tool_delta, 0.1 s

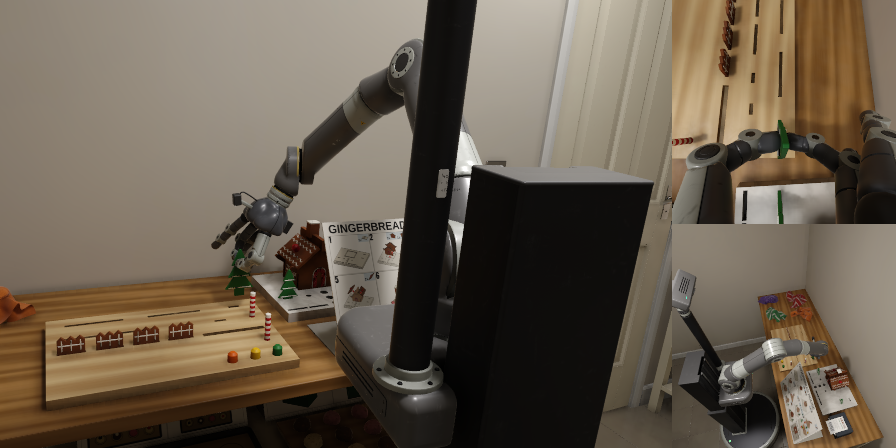R -199 468 1285, -48 87 -16, -41 -6 91, 2, tips 0 -15 157, 30 105 172, 0 10 160, -30 97 175. Base. Camera 594, 2 26 96, 100 -7 0

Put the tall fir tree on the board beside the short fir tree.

R493502477496500507498t500504498i500497502m500493497r500497501 B500500500
